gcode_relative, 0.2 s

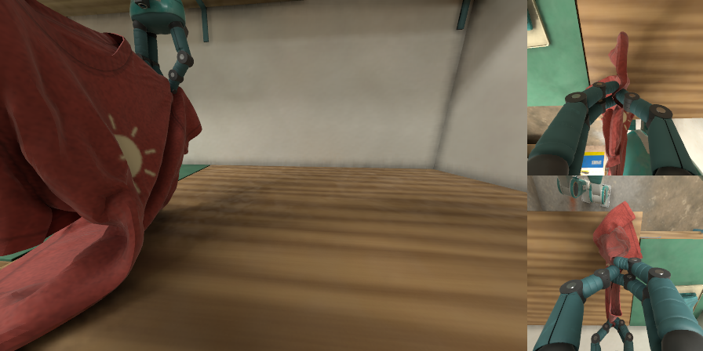R 282 267 276, 1 0 -100, -26 96 0, 0, tips 0 -2 141, 12 6 144, -12 -1 142. L 469 304 234, 0 0 -100, 13 -99 0, 0, tips 0 9 144, 12 -3 146, -12 -3 146. Base. Head 18 14. Camera 184 28 151, 92 29 -25, 30 -95 0

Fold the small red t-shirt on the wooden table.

T1 G91 G1 X-1.5 Y-0.1 Z24.0 A0.0 B-0.3 C0.1 S0.0
T2 G91 G1 X-0.8 Y-0.3 Z26.1 A0.1 B-0.3 C0.0 S0.0
